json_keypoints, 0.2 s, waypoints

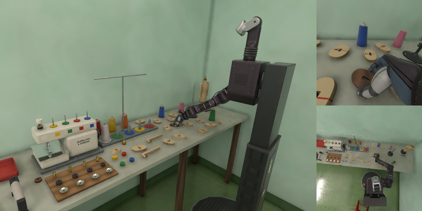R 546 -65 12, 37 35 -86, 71 -70 2, 35, tips 14 4 104, 13 66 106, 5 37 62, -8 34 55, -18 33 50. Base. Camera -308 1131 625, 63 -72 -30, -74 -67 5
{"arm": {"points": [502.2, -107.3, 115.2, 527.0, -45.9, 11.5, 565.9, -84.1, 12.5], "thumb": [13.9, 4.2, 104.4], "index": [12.6, 66.0, 105.5], "middle": [5.1, 36.7, 62.1], "ring": [-8.4, 34.0, 55.4], "little": [-18.1, 32.8, 50.0]}, "base": [0.0, 0.0, 0.000]}

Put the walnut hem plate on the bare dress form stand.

{"arm": {"points": [502.1, -106.8, 114.1, 532.8, -51.3, 10.4, 560.5, -78.5, 11.3], "thumb": [13.0, 14.2, 104.4], "index": [13.6, 58.0, 104.5], "middle": [5.1, 36.6, 59.6], "ring": [-8.4, 34.0, 52.4], "little": [-17.0, 32.8, 47.5]}, "base": [0.1, 0.2, 0.000]}
